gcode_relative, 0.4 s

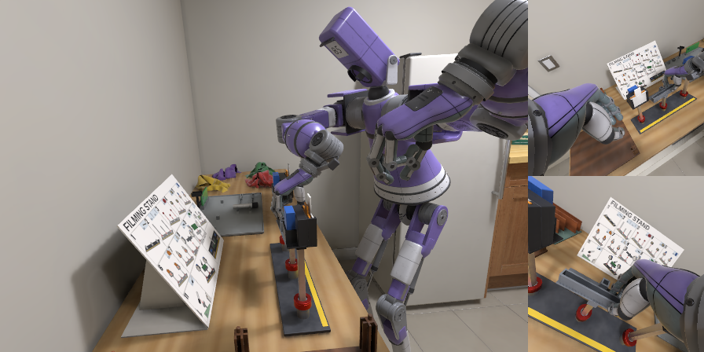R 540 124 968, 6 4 -100, 91 -41 4, 11, tips 14 33 124, 24 58 126, 6 59 125, -10 43 56. L 532 452 1160, -13 -22 -97, -86 51 0, 13, tips 15 -33 124, 24 -60 126, 6 -61 125, -10 -40 66. Base. Camera 914 755 1283, -42 -87 -25, -89 45 -6

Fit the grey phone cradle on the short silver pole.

T1 G91 G1 X-0.5 Y0.9 Z-1.9 A0.0 B0.0 C-2.0 S0.0
T2 G91 G1 X0.0 Y0.0 Z0.0 A0.0 B0.0 C0.0 S12.4
